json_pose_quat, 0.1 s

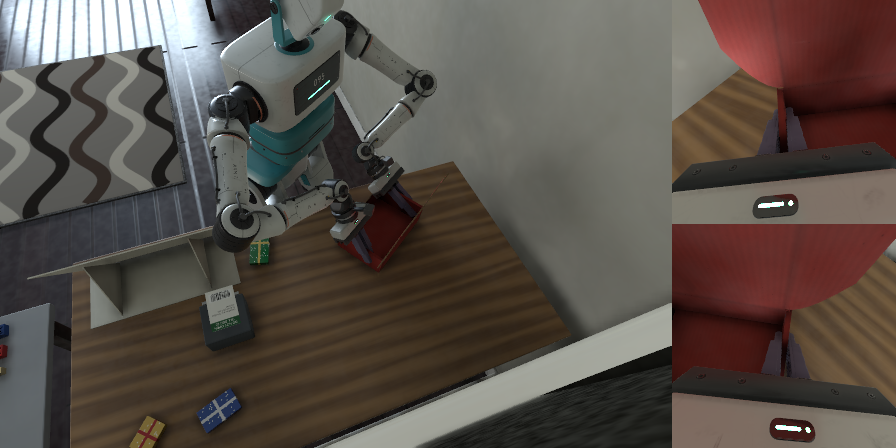R 474 -189 50, 55 -2 -84, -2 -100 1, 9. L 500 50 38, 86 -2 -51, -2 -100 1, 10. Base. Camera 652 -672 1042, -28 44 -85, 82 58 3
{"right": {"position": [0.474, -0.189, 0.050], "rotation": [0.006, 0.959, -0.007, 0.285], "gripper": 0.009}, "left": {"position": [0.500, 0.050, 0.038], "rotation": [0.009, 0.869, -0.008, 0.494], "gripper": 0.010}, "base": [0.000, 0.000, 0.000]}

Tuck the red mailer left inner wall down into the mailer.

{"right": {"position": [0.479, -0.186, 0.049], "rotation": [-0.001, 0.959, 0.000, 0.282], "gripper": 0.036}, "left": {"position": [0.499, 0.053, 0.012], "rotation": [0.005, 0.848, -0.005, 0.530], "gripper": 0.034}}
